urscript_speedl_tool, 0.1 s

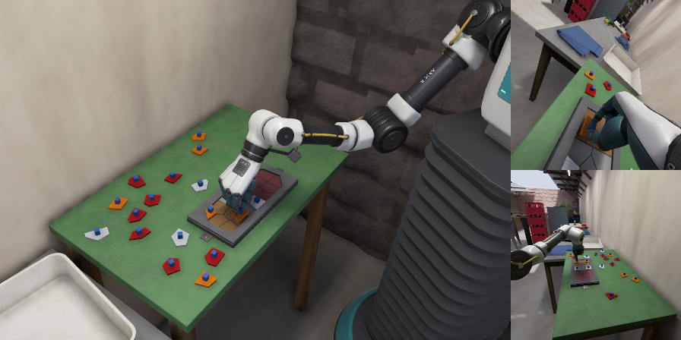R -12 811 818, -4 100 0, -61 -3 -79, 2, tips 15 34 124, 16 57 125, 6 45 64, -10 42 58, -22 41 52. Base. Camera 1726, 2 64 77, 100 -3 0

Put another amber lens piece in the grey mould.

speedl(in_tool([0.000, -0.005, 0.021, 0.00, 0.00, 0.00]), a=5)
rq_move(255)
set_thumb([0.000, 0.000, 0.000])
set_index([0.000, 0.000, 0.000])
set_middle([0.000, 0.000, 0.000])
set_ring([0.000, 0.000, 0.000])
set_little([0.000, 0.000, 0.000])
set_base([0.000, 0.000, 0.00])
